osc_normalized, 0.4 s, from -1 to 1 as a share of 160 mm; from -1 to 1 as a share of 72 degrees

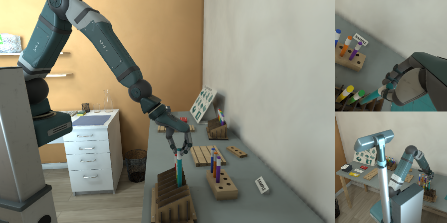R 97 -556 230, 2 -4 -100, 2 -100 4, 7, tips 14 35 124, 24 55 126, 7 57 125. Base. Camera -522 -709 534, 92 28 -26, 29 -96 -2

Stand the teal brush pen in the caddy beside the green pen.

[-0.001, 0.003, -0.375, 0.000, 0.000, 0.000, 1.00, 0.000, 0.000, 0.000, 0.000, 0.000, 0.000, 0.000, 0.000, 0.000, 0.000, 0.000, 0.000]
